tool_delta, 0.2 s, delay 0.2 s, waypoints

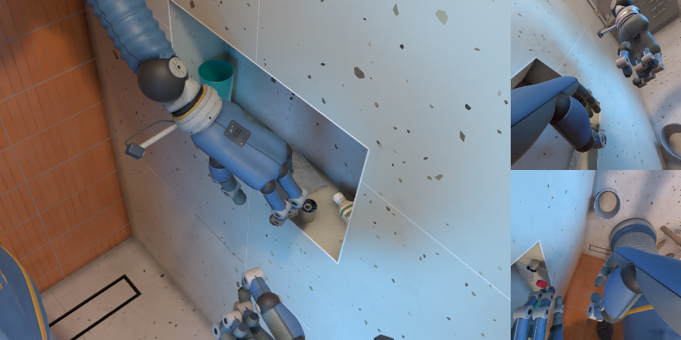R 12 903 516, -44 -4 90, -17 98 -3, 7, tips 30 52 176, 32 99 179, 11 70 119, -19 64 106. L 41 887 683, 19 97 13, -88 11 46, 59, tips 26 -32 198, 41 -117 200, 11 -117 199, -18 -64 106. Camera 998, 3 76 65, 100 -4 0

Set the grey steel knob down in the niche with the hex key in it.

done
